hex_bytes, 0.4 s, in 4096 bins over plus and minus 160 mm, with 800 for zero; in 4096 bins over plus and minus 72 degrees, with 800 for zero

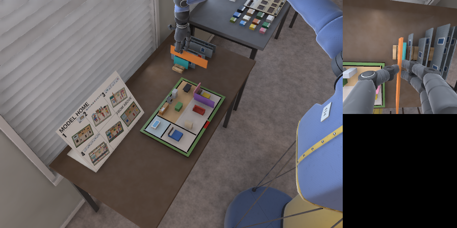R 70 1111 1224, 4 100 7, 52 -8 85, 0, tips 0 -12 175, 15 10 177, -15 11 177. Base. Camera 1285, 1 82 57, 100 -1 0

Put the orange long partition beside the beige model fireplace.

61A31879B800800800FFF800800800800800800800800800800800800
